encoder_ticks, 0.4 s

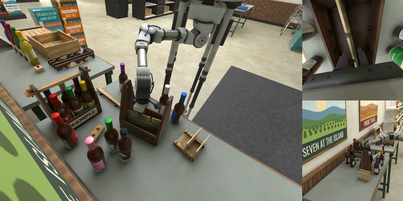R joints 61 96 -105 84 -82 76 -66, 783 -206 95, 0 0 -100, 100 -6 0, 30. Torso joints 673. Base. Camera 1233 -78 667, -71 -13 -69, -26 96 9
2742,3142,851,3001,1115,2912,1302,30,673,0,0,2048

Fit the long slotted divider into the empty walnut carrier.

2742,3142,851,3001,1115,2912,1302,0,673,0,0,2048
